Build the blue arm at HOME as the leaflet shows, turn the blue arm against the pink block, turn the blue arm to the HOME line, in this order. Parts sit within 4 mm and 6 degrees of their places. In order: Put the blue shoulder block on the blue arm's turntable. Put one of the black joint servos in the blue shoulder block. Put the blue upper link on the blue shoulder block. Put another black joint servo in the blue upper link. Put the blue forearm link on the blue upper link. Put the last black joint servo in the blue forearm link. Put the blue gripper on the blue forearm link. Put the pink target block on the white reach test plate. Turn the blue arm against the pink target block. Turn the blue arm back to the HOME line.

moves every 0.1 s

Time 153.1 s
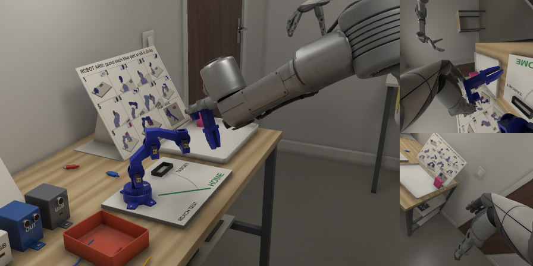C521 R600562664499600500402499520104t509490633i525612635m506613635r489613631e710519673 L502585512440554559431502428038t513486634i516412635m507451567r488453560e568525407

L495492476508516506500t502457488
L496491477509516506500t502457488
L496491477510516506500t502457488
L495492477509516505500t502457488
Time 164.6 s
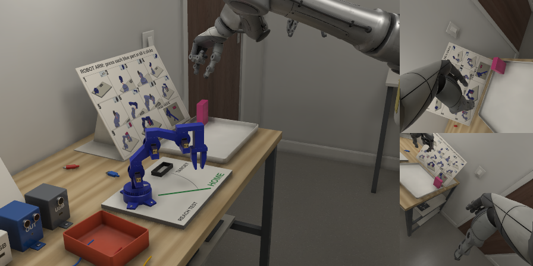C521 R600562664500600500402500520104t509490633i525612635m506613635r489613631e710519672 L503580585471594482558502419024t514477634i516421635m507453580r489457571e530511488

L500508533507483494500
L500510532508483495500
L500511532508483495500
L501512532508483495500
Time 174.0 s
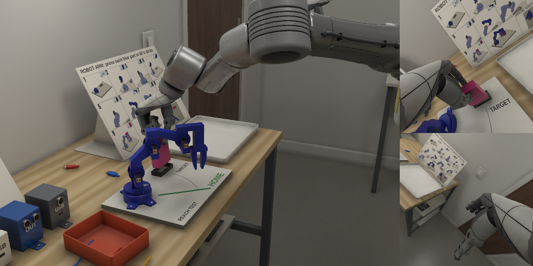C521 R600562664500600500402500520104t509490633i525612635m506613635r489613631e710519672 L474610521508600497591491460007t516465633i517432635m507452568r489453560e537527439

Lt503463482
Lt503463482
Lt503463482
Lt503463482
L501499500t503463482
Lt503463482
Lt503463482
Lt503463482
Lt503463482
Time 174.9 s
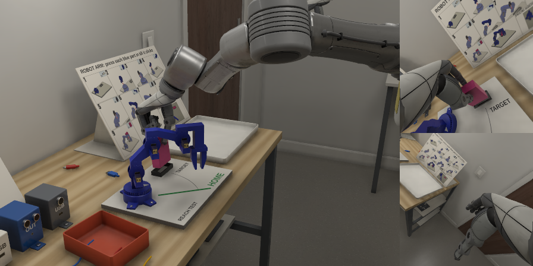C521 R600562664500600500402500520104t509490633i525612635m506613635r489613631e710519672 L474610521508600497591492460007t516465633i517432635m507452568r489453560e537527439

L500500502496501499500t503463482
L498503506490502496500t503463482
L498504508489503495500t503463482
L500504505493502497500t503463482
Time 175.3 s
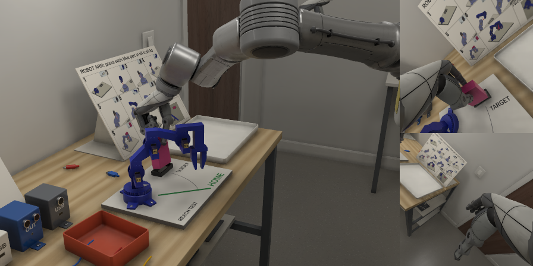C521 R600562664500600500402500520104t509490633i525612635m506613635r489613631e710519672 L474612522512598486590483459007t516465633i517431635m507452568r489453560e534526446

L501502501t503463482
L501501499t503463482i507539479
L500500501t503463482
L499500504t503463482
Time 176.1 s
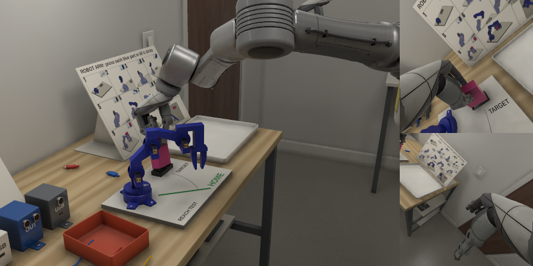C521 R600562664499600500402500520104t509490633i525612635m506613635r489613631e710519672 L473613525511598485590484459007t516465633i517432635m507452568r489453560e532527449

L506501493508500508500t503463482
L507502491509500509500t503463483
L507504491509500507500t503463483
L505505492507500505500t503463483
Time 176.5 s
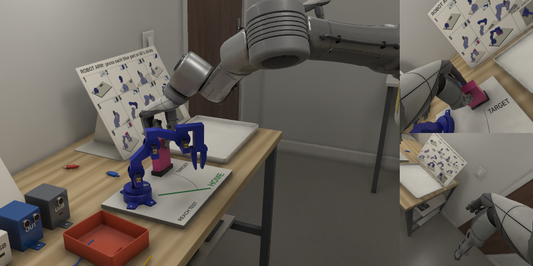C521 R600562664499600500402499520104t509490633i525612635m506613635r489613631e710519672 L475614522501600496591498458007t516465633i517432635m507452568r489453560e536529440

L504505493505500504500t503463483
L504505495503500503500t503463483
L503504496t503463483
L502502498t503463483
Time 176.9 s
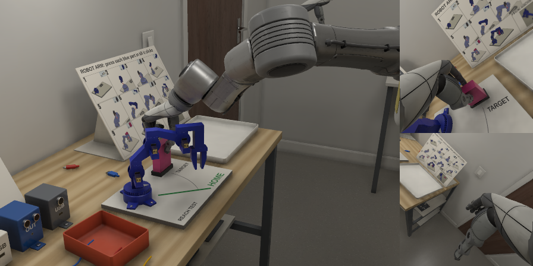C521 R600562664500600500402500520104t509490633i525612635m506613635r489613631e710519672 L476616521497600500591502458007t516465634i517432635m507452568r489453560e538532436

L501501499501501500500t503463483
Lt503463483
Lt503463483
Lt503463483
Lt501480493i503521492
Lt500499500i500501500
Lt500501500i500499500
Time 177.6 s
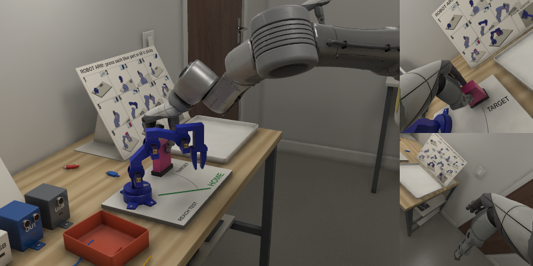C521 R600562664499600500402500520104t509490633i525612635m506613635r489613631e710519672 L476616521497600501591503458008t516466634i516431635m507452568r489453560e538532435

hold
Lt500500499i501500500
Li500499500
Lt499504500i500496500m500500501
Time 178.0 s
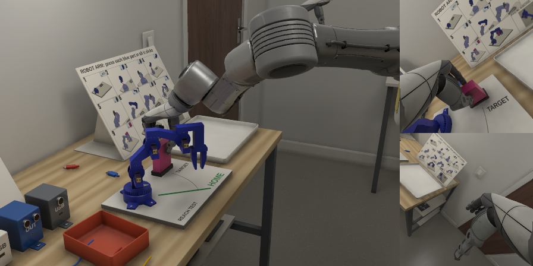C521 R600562664500600500402500520104t509490633i525612635m506613635r489613631e710519672 L476616521497600500591502458011t516468633i517429635m507452568r489453560e538532435

Lt498511500i499490500m500501506r500502505
Lt498512500i500489500m500502508
Lt499508500i500494500m500502508r500501506
Lt500502500i500499500m499500506r500501506
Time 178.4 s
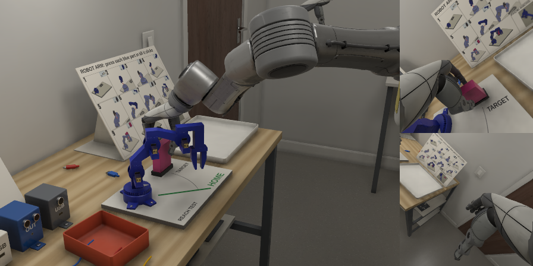C521 R600562664499600500402500520104t509490633i525612635m506613635r489613631e710519672 L476616521497600500591502458025t514478634i516419635m507453574r489455564e538532435

Li500502500m499499504r500501505
Lm500499503r500502504
hold
hold
Lr500500501
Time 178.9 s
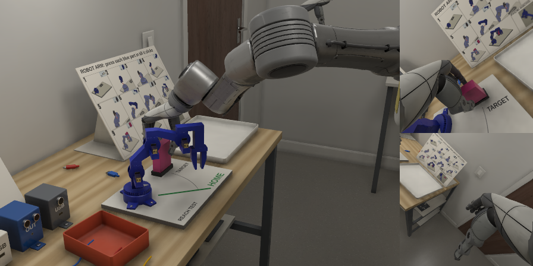C521 R600562664500600500402500520104t509490633i525612635m506613635r489613631e710519672 L476616521497600500591502458025t514478634i517421635m507453580r489457571e538532435

L501495500
L501488500
L502478499
L502468498
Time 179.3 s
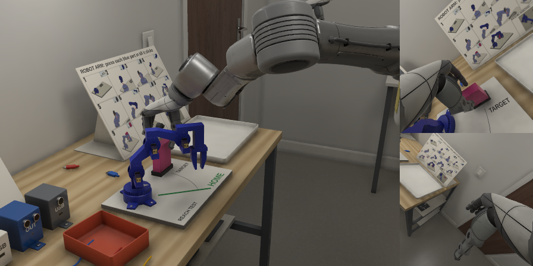C521 R600562664500600500402500520104t509490633i525612635m506613635r489613631e710519672 L476610520497600500591503458025t514478634i517421635m507453580r489457571e539530435

L503459497500501500500t500498500i499502500
L505452495500504500500t500493499i500507499r500500499e511475494
L508454490500508500500t500500501i500501500r500499500
L513463484500514499500t500499500i501503500r500500499
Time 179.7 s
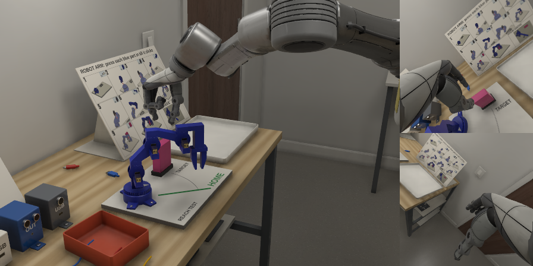C521 R600562664500600500402500520104t509490633i525612635m506613635r489613631e710519672 L479592518497600501587503450021t514476634i517424635m507453580r489456571e545521430

L516473480499518499500t500502501i500498501r500500501
L516477479500519499500
L516479478500519499500
L516479478499519499500
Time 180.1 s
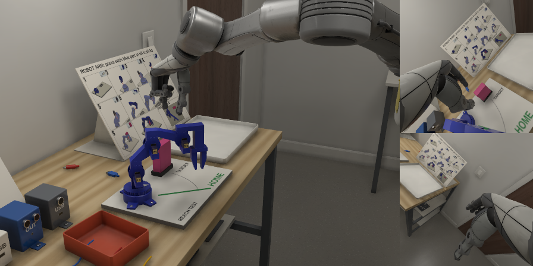C521 R600562664500600500402500520104t509490633i525612635m506613635r489613631e710519672 L485583509498600501570502429022t514476634i517423636m507453580r489456572e554517421

L517479479499519499500
L517479479499519499500
L516479478499519498500
L516479479499519498500
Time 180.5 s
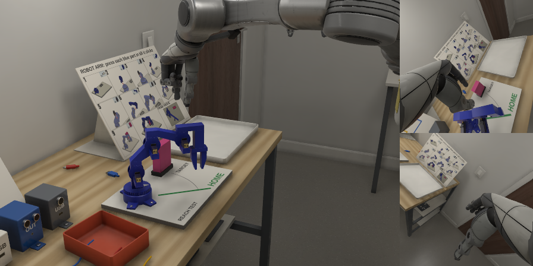C521 R600562664499600500402500520104t509490633i525612635m506613635r489613631e710519672 L492574500499600500548501412022t514476634i517423636m507453580r489456572e563515414

L516485479499518499500
L516495480499518499500
L512507485500513499500
L506520493500507498500
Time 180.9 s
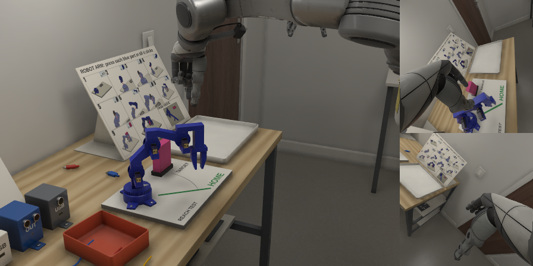C521 R600562664499600500402499520104t509490633i525612635m506613635r489613631e710519673 L497573494499600501529501404022t514476634i517423636m507453580r489456572e567516410

L501522498
L500512500
L501502499
hold
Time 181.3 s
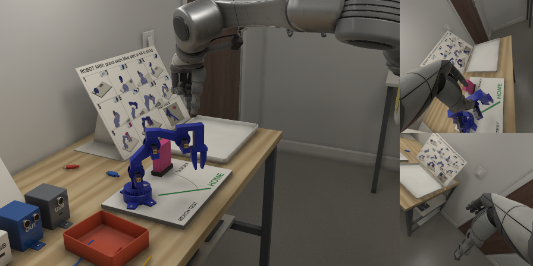C521 R599562664500600500402500520104t509490633i525612635m506613635r489613631e710519673 L497579494501600500527500404022t514476634i517423636m507453580r489456572e566516411

hold
hold
L501507500
L501515501500499501500
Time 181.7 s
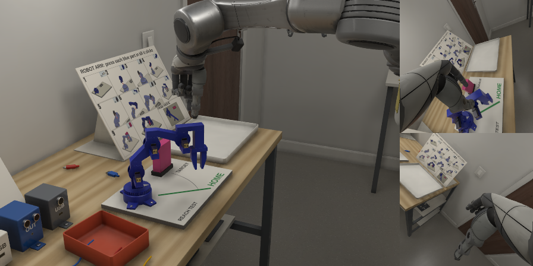C521 R600562664499600500402499520104t509490633i525612635m506613635r489613631e710519673 L498580494501600500527500404022t514476634i517423636m507453580r489456572e566517411

L501522501
L501524500
L501519499
L501511499
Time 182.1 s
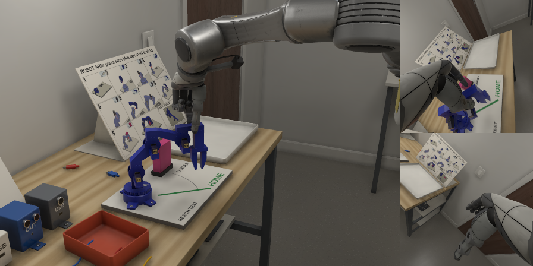C521 R600562664500600500402500520104t509490633i525612635m506613635r489613631e710519673 L498589494500600500528500404022t514476634i517423636m507453580r489456572e565518411

L502504500
hold
hold
Lt501497500i500503500
Lt501494500i500506500
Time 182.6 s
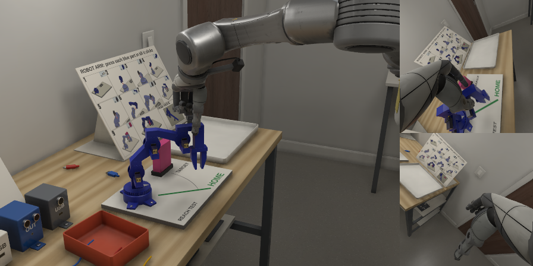C521 R600562664500600500402500520104t509490633i525612635m506613635r489613631e710519673 L498590494500600500528500404022t514476634i517423636m507453580r489456572e565518411

hold
Lt501495500i500506500
Lt501496500i500506500
Lt501496500i500506500
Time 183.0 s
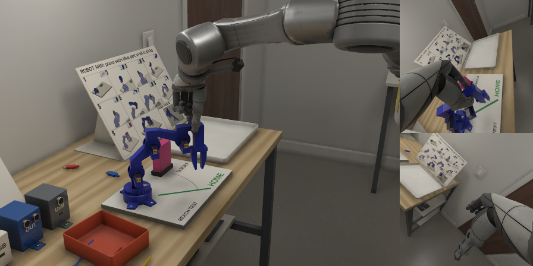C521 R600562664500600500402500520104t509490633i525612635m506613635r489613631e710519673 L498590494500600500528500404012t515470634i517429636m507453580r489456572e565518411

Lt500496500i500507500
Lt500500499i500503500
Lt500496499i501506498r500500499
Lt501491497i502509496m500500497r500500497
Lt501487497i502511496
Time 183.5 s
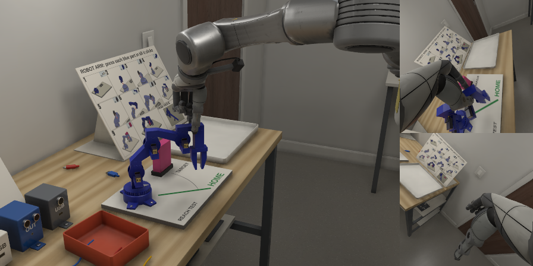C521 R600562664500600500402500520104t509490633i525612635m506613635r489613631e710519673 L498590494500600500528500404008t515469634i517435636m507453579r489456571e565518411

Lt501488497m500500496r500500497
Lt501488497m500500497r500500497
Lt501489497m500500497r500500497
Lt501489497m500500497r500500497
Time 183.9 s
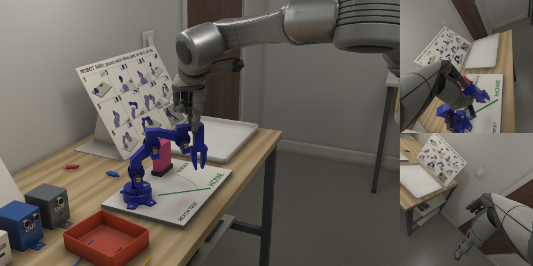C521 R600562664500600500402500520104t509490633i525612635m506613635r489613631e710519673 L498590494500600500528500404008t516467634i517434635m507453575r489456567e565518411

L501499500t501489497m500500497r500500497
Lt501489497m500500497r500499497
Lt501489497m500500497r500499497
L500499501500499500500
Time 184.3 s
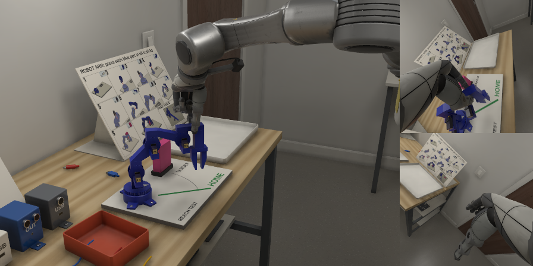C521 R600562664500600500402500520104t509490633i525612635m506613635r489613631e710519673 L498590494500600500528500404008t516467634i517434635m507452572r489456564e565518411

L498499508500493500500t501489497m500500497r500499498
L495499516499486500500
L492499520500482500500
L491499520500481501500t501489497m500499499r500499499e489497510
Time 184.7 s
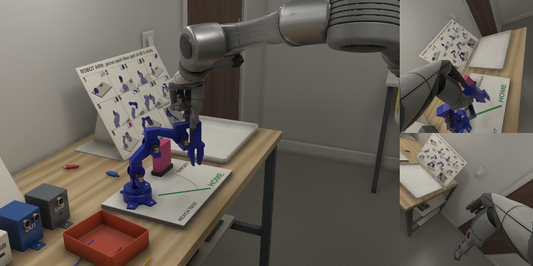C521 R600562664500600500402500520104t509490633i525612635m506613635r489613631e710519673 L495590499500600499544499410008t516467634i517434635m507452569r489455561e562518413

L490499519500481501500
L489499518500482501500
L487500517501482501500
L486499516501481501500
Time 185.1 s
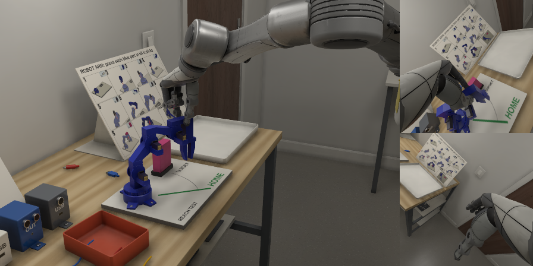C521 R600562664500600500402500520104t509490633i525612635m506613635r489613631e710519673 L490590507500600499566499425008t516467634i517434635m507451568r489454560e556518418

L485499515501481501500
L484499514501481501500
L483499513500482501500
L483499511500483501500
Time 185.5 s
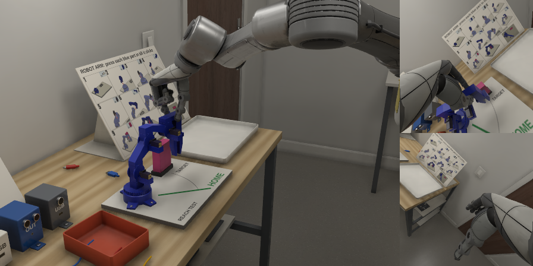C521 R600562664500600500402500520104t509490633i525612635m506613635r489613631e710519672 L484590513500600500582500443008t516467634i517434635m507451568r489454560e550519425

L489499507500488500500
L495499503500494500500
L498498501500496501500e496497507
L498498501500496501500
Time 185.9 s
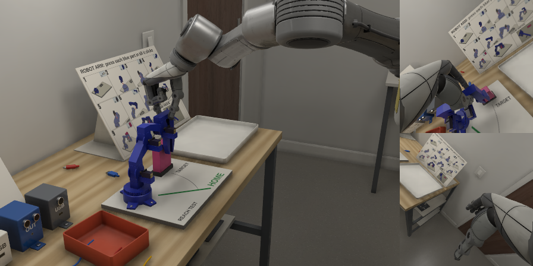C521 R600562664500600500402500520104t509490633i525612635m506613635r489613631e710519672 L479590515500600500590500456008t516467634i517434635m507451568r489454560e546519429

L498499502500497500500
L498499501500498500500
L499499501
hold
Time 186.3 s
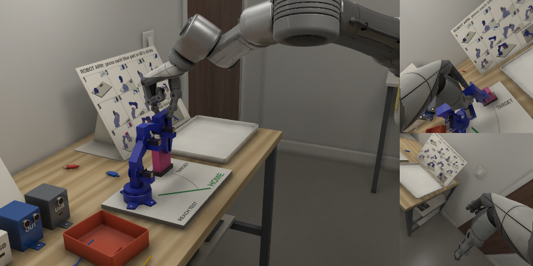C521 R600562664500600500402500520104t509490633i525612635m506613635r489613631e710519672 L478590516500600500592500460008t516467634i517434635m507451568r489454560e546518430

hold
hold
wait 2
L502498500
hold
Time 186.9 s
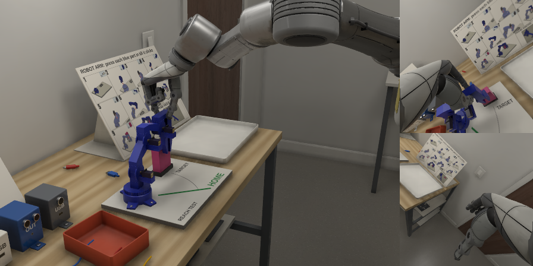C521 R600562664500600500402500520104t509490633i525612635m506613635r489613631e710519672 L478590516499600500592500460008t516467634i517434635m507451568r489454560e546518430

hold
hold
L510498496500507500500
L518498491500515500500
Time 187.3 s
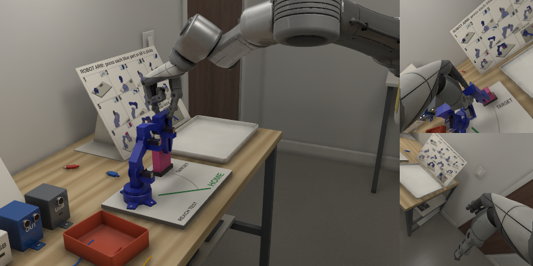C521 R599562664500600500402500520104t509490633i525612635m506613635r489613631e710519672 L479590516499600500590500457008t516467634i517434635m507451568r489454560e547518429

L521498488500518500500
L520499487500518500500
L518499486500518500500
L517499485500519499500
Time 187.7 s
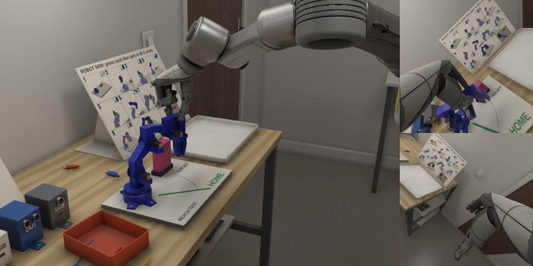C521 R600562664499600500402500520104t509490633i525612635m506613635r489613631e710519672 L487590510499600500576501435008t516467634i517434635m507451568r489454560e554518421

L516499483500519499500
L516499482500518499500
L514499481500518500500
L513499480500519500500
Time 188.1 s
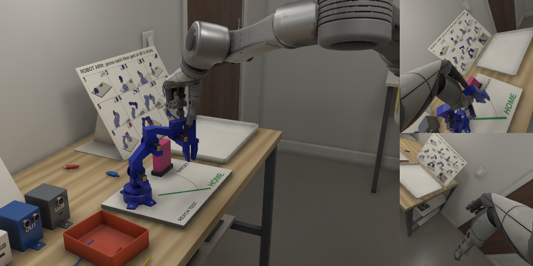C521 R600562664500600500402500520104t509490633i525612635m506613635r489613631e710519672 L493590503499600500555501417008t516467634i517434635m507451568r489454560e560518415

L511499480499519499500
L509499480499517499500
L507499486500513499500
L504498491500508499500
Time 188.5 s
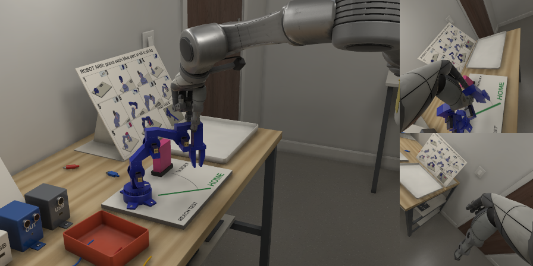C521 R600562664500600500402500520104t509490633i525612635m506613635r489613631e710519673 L497590496499600501534501406008t516467634i517434635m507451568r489454560e565518411

L503498494499505500500
L503499495499504500500
L503499495500504500500
L502499496500503499500
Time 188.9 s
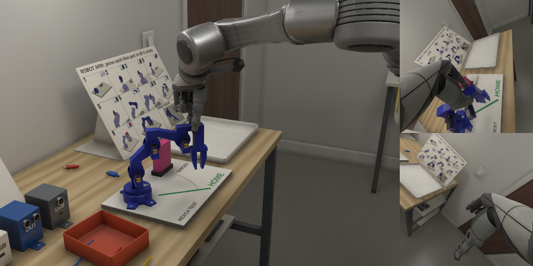C521 R600562664500600500402500520104t509490633i525612635m506613635r489613631e710519673 L498590494499600500528500404008t516467634i517434635m507451568r489454560e565518411

hold
hold
L501499500t500493498i501509497
L501499500500499500500t500497499i500503499
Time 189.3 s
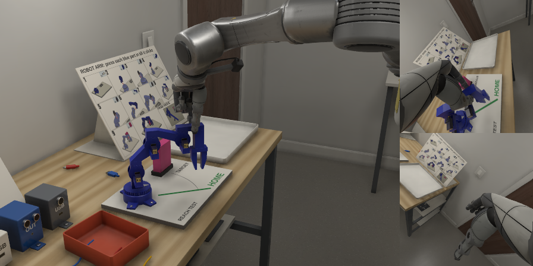C521 R600562664500600500402500520104t509490633i525612635m506613635r489613631e710519672 L498590494500600500527500404008t516467634i517434635m507451568r489454560e565518411

Lt500501500i500499500
hold
Lt500501500i500499500
Lt500501500i500499500
Lt500503500i500497500
L501498500t499506500i500492500m500501503r500501503
L501491500t499509500i500490500m500503505r500502506
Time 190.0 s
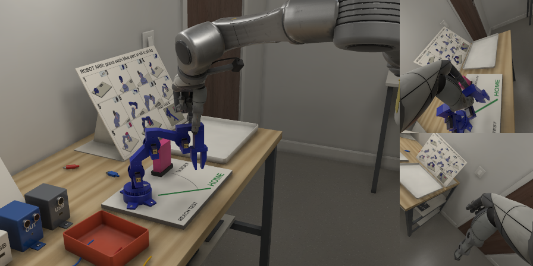C521 R600562664500600500402500520104t509490633i525612635m506613635r489613631e710519673 L498590494500600500527500404014t515471634i517429636m507452568r489454561e565518411

L502481499m499502508r500503507
L505468498t499503500m499501508r500502507
L508457496m499499506
L512450494m500499504r500500503
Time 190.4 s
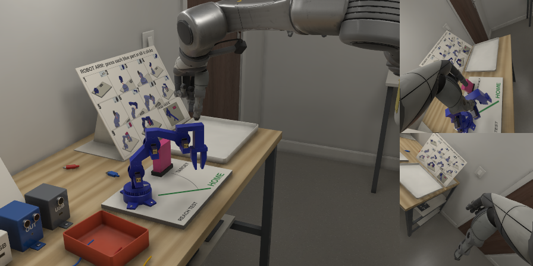C521 R600562664500600500402500520104t509490633i525612635m506613635r489613631e710519673 L499578493500600500527500404024t514477634i517421636m506454578r489457569e568517409

L514447493
L513453493
L510463494r500500501
L506479497
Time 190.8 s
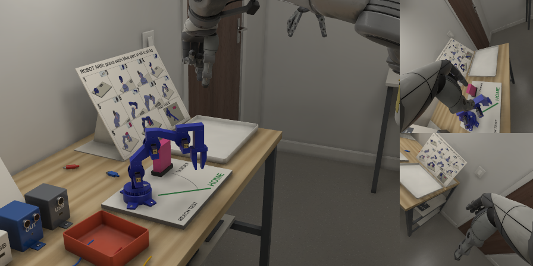C521 R600562664499600500402500520104t509490633i525612635m506613635r489613631e710519673 L504559490499600500527500404024t514477634i517421636m507453580r489457571e573516407

L503492499
hold
hold
Lm500500501
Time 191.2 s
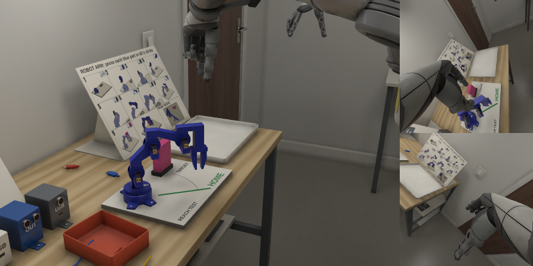C521 R600562664500600500402500520104t509490633i525612635m506613635r489613631e710519673 L505557490500600500527500404024t514477634i517421636m507453580r489457571e573516407

hold
hold
hold
hold
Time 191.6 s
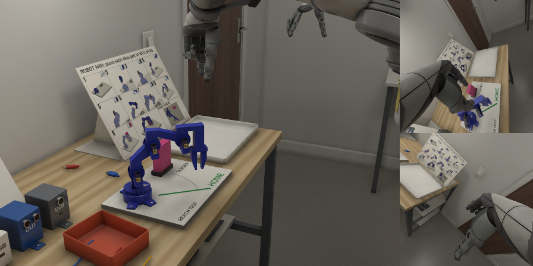C521 R600562664500600500402500520104t509490633i525612635m506613635r489613631e710519673 L505557490500600500527500404024t514477634i517421636m507453580r489457571e573516407

hold
hold
hold
hold
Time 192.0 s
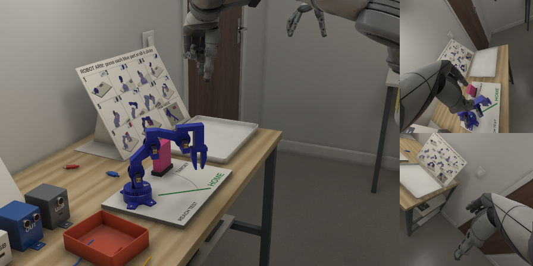C521 R600562664500600500402500520104t509490633i525612635m506613635r489613631e710519673 L505557490500600500527500404024t514477634i517421636m507453580r489457571e573516407

done
